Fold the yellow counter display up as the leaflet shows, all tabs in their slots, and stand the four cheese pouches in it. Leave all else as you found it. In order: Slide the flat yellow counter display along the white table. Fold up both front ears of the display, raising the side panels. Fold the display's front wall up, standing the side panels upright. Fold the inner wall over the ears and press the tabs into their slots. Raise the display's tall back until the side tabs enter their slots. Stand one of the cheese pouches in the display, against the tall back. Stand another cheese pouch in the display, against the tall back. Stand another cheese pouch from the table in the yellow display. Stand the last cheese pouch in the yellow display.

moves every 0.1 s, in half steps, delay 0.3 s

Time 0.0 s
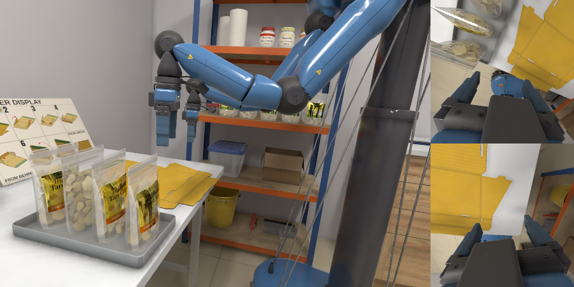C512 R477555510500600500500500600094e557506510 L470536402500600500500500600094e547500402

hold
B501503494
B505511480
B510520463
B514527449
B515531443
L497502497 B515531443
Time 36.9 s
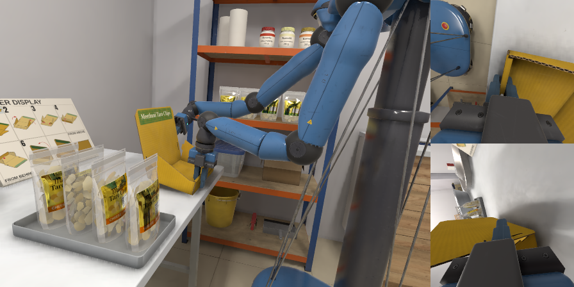C512 R453556511463557426514582556000e546509521 L491585451494600502403494525014e560532402

R539518490497486491500
R526512492
hold
R503508491499498497500
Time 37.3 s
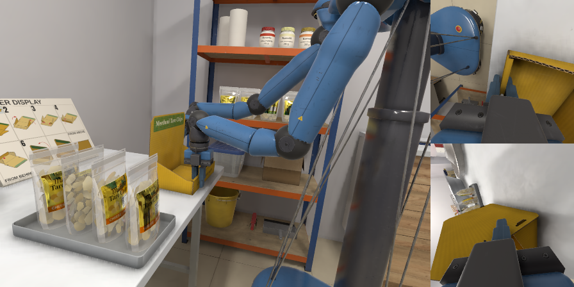C512 R462558509474557422514582556000e548511521 L491585451505600499403505525014e554530406

hold
R501504498
R498504499500500500500
R487504508502510507500 L498510499
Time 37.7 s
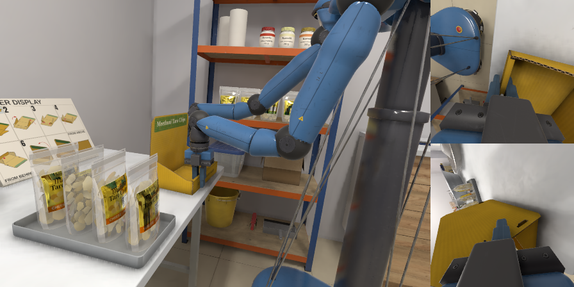C512 R465559508479557421514582556000e548511521 L491585450506600499404506527014e554531406

R479504525504520514500 L498506499497496497526
R492498556505528516500 L499502497
R510492577504528518500
R513492555502518513500 L501500498
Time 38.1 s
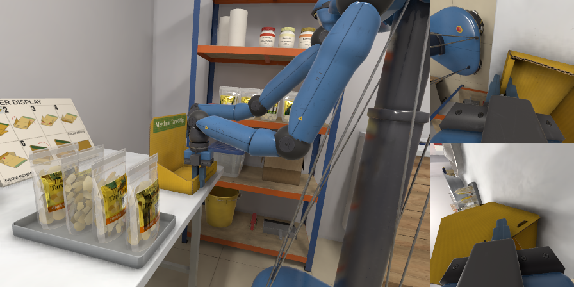C512 R464560509475557422514582556000e550512521 L491585451506600499404506527014e553530406

R506496519501506504500
R500500500
hold
L500500500
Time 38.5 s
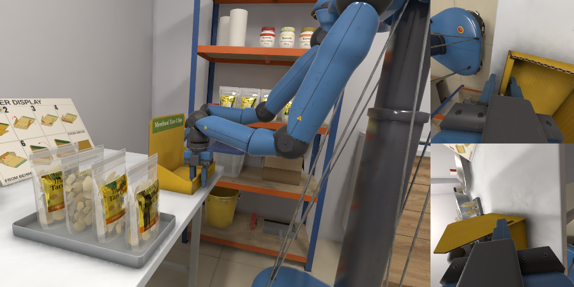C512 R465558522455555430514582555000e559519521 L491585450507600498404507525037e553530406

hold
hold
hold
hold
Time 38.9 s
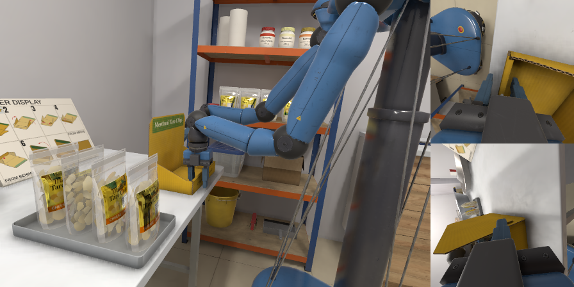C512 R464559521455556430515582556000e559519521 L491585450507600498403508525040e553530406

L503498499
L506496500
L506498500
hold
hold
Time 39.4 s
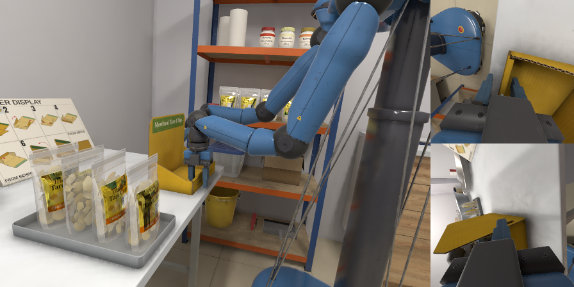C512 R465559521455556430514582556000e559519521 L491585450507600498403507525040e553530406

hold
R500496500 L500496500
R500488500e500488500 L500486500e503488499
R500474500e500472500 L500472500e503472499
R500460500e500460500 L500460500e503462499
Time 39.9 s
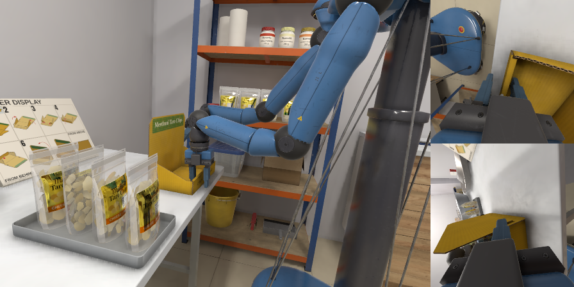C512 R465559521455556430514582556000e559519521 L492585450507600498403507525040e554530406

R503448499e500460500 L501450498e500460500
R503450499e500460500 L500450500e500460500
R500456500e500460500 L500456500e500460500
R500460500e500460500 L500460500e503460499
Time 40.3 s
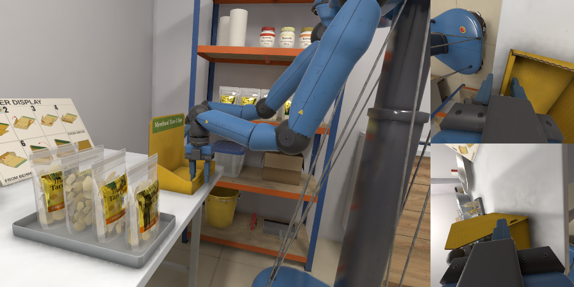C512 R464553522455555430514582556000e559513521 L492579450507600498403507525040e554525406

R500460500e500460500 L500462500e503460499
R500462500e500460500 L500462500e503460499
R500462500e500460500 L502462501e503460499
R500460500e500460500 L500460500e503460499
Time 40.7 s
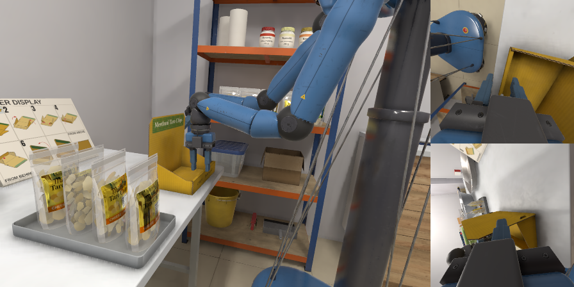C512 R465543521455556430515582556000e559505521 L492569450507600498403507525040e553516406

R500460500e500460500 L501460498e503460499
R500464500e500460500 L500464500e503460499
R500474500e500462500 L500476500e503464499
Re500480500 L500490500e503480499
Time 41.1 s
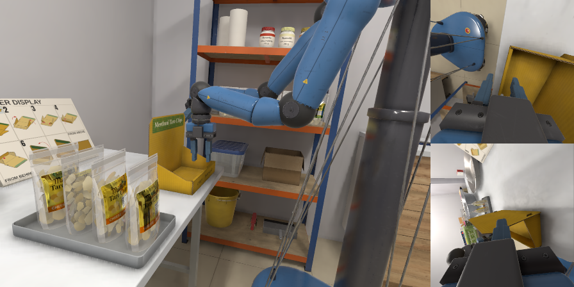C512 R464534522455556430514582556000e559496521 L492560450507600498403507525040e553507406

hold
hold
hold
hold
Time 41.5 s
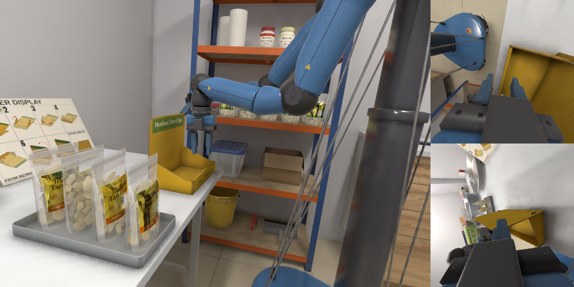C512 R464528522455556430514582556000e559488522 L492555450507600498403507525040e554500406

R532510500502502501540 L492460474502500507500
R562520504504504501500 L483424448504500514500
R577524504503504503500 L482414435504498518500
R575522504503504503500 L479416430505498523500
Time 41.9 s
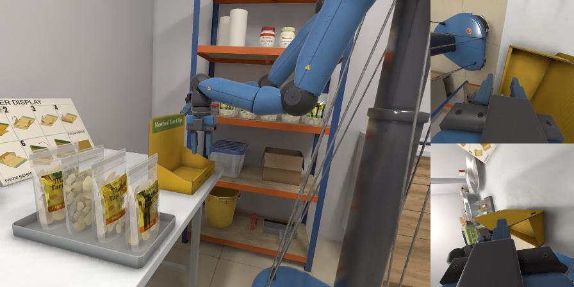C512 R464529522455556430515582556000e559489521 L492555450507600498403507525040e554501406

R573524503505504504500 L475426422505498523500
R570526504505504504500 L471440417504496520500
R570528504504504501500 L468456407503496518500
R570526504504504501500 L468470401502498513500
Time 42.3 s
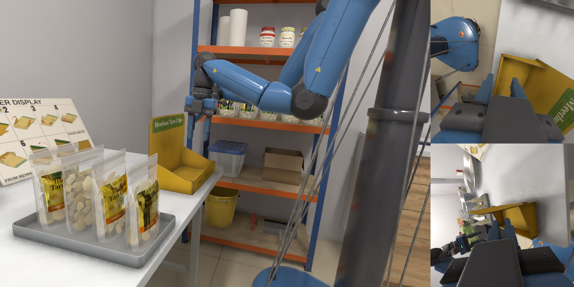C512 R479534523452557433515580557020e573497516 L488537437493600502403493524040e559503400

R572524505504504501500 L468484399501498504500
R572524505504504501500 L467494396498496499500
R570526504503504503500 L465500396
R570526504505504504500 L465504396499498497500
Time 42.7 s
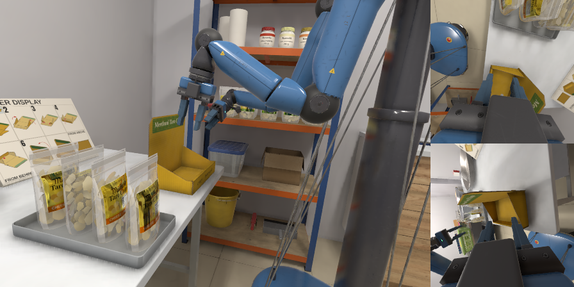C512 R493539523449558436515579560040e586502509 L482528420481598505404480522040e562504394

R570526504506504502500 L465506396497498495500
R570526504504504501500 L467506396496500492500
R570526504504504501500 L467504396498500493500
R566524503504504501500 L469502403497500495500
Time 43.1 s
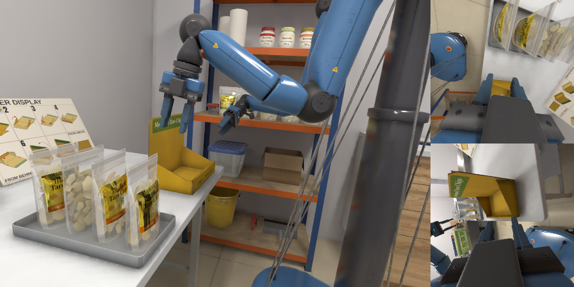C512 R509544525445559440516577561040e598504501 L474526397481598505404480520040e557503391

R542514501 L482500441
L494500481
R499502502500500500500
hold
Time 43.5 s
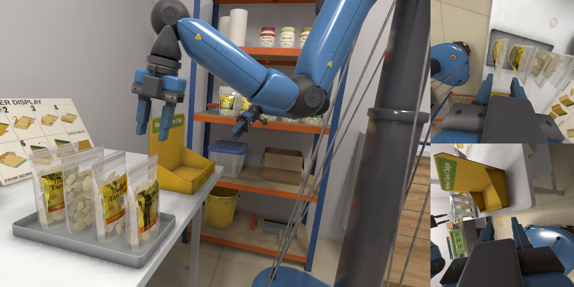C512 R525550526443560444517575563040e605505493 L467528375485599504403485520040e547500385

hold
R500498500
hold
R500496500
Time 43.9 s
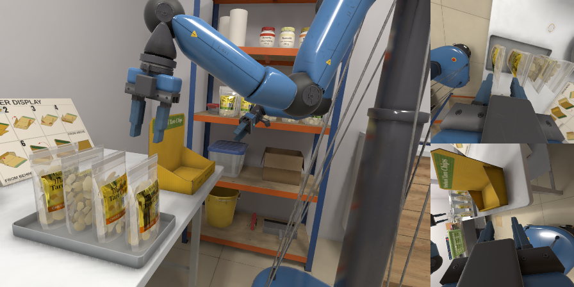C512 R528552526442560445517575564040e605505492 L465528370486599503403486520040e546499384

hold
hold
hold
L500522500501500498500
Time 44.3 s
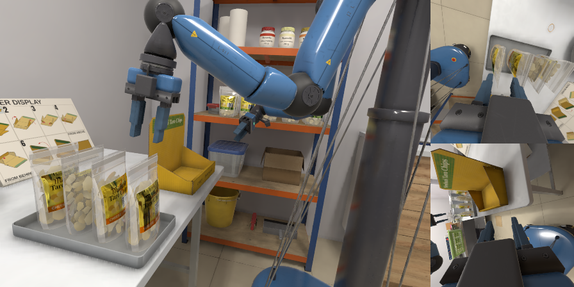C512 R528551526442560445517575564040e605505492 L465528370486599503403486520040e546500384

L498544499499500496500
R500500500 L498550499498500493500
L500550500498500493500
L499550502500500494500
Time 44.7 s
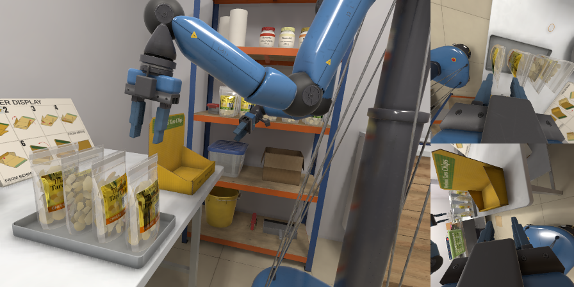C512 R528551526442560445517575564040e605505492 L465530370487599503403486520040e546500384

L499546502499500496500
L500526500499500497500
L502508501
hold
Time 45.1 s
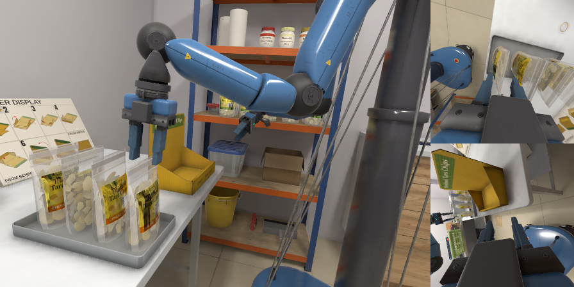C512 R528551526442560445517575564040e605505492 L465541370492600502402492520040e546500384

L500500500500500500460
hold
L500498500
hold
hold
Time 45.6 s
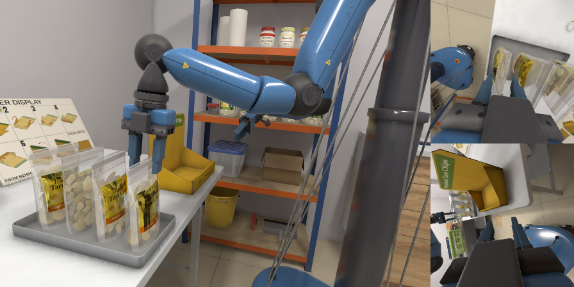C512 R528551526442560445517575564040e605505492 L465545370493600502402493520040e546500385

hold
hold
hold
hold
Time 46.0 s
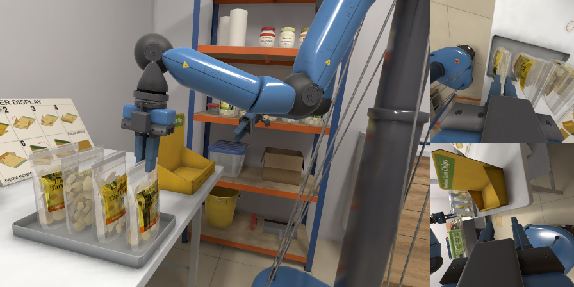C512 R528551526442560445517575564040e605505492 L465545370493600502402493520004e546500385

hold
L500496500
L501472503
L503448505501500503500
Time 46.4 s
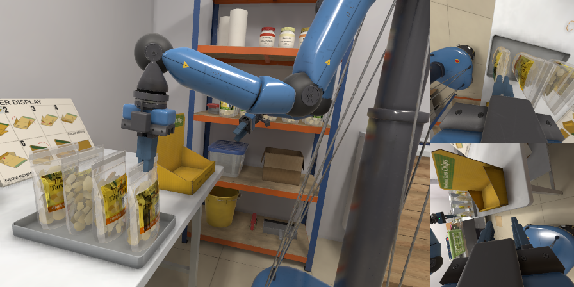C512 R528551526442560445517575564040e605505492 L465545370493600502402493520002e546500385

L504436514502500507500
L505434523503500511500
L508442539502500513500
L510454552502500513500
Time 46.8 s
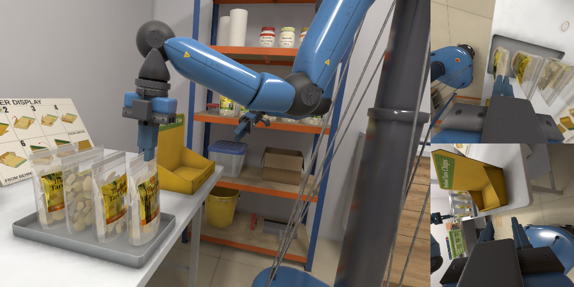C512 R528551526442560445517575564040e605505492 L465539371492600502402492520002e546499385

L514460566504502514500
L517462577504502512500
L518466586503502509500
L516470592503502509500
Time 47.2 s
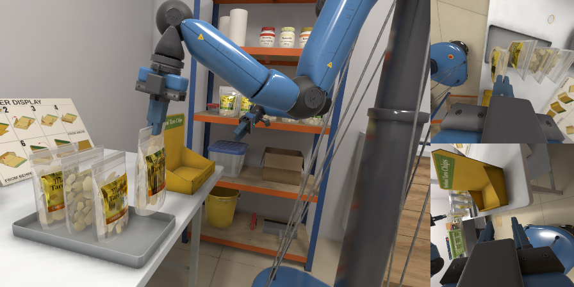C512 R528551526442560445517575564040e605505492 L467525381482598503404481520002e549501387

L515478595504502508500
L512484597503502505500
L509492600501502503500
L505496601502502501500
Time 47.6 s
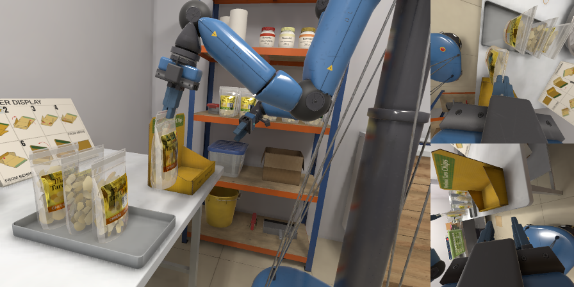C512 R528551526442560445517575564040e605505492 L471518400474596506406474521002e555502391

L500498601500504500500
L498498602501504498500
L495500604501502496500
L493500603499502496500
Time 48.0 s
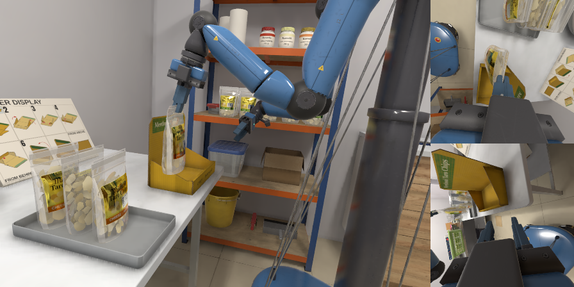C512 R528551526442560445517575564040e605505492 L473517422473596506407472523002e554502397

L494500601500504494500
L494504601501504492500
L495512597499502491500
L498520596498502493500
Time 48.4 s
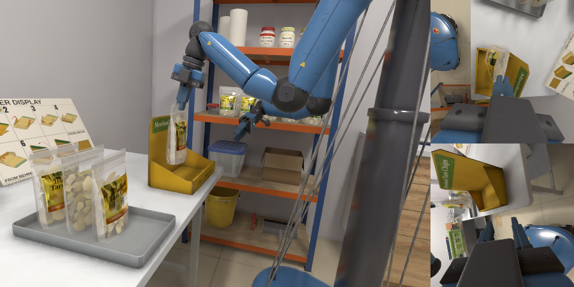C512 R528551526442560445517575564040e605505492 L472517445476597506406475525002e548499406

L500528595500502494500
L502536589
L503542579501500498500
L505542569
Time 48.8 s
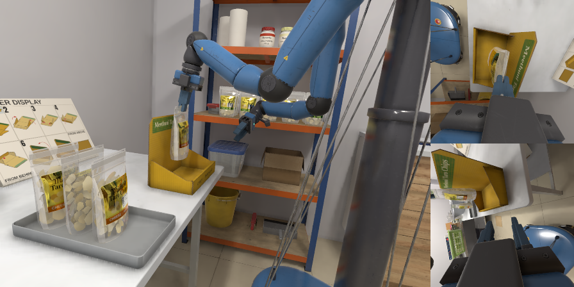C512 R528551526442560445517575564040e605505492 L471521467482598505405481527002e541493417

L505538556
L503532543
L501522528
L503514518
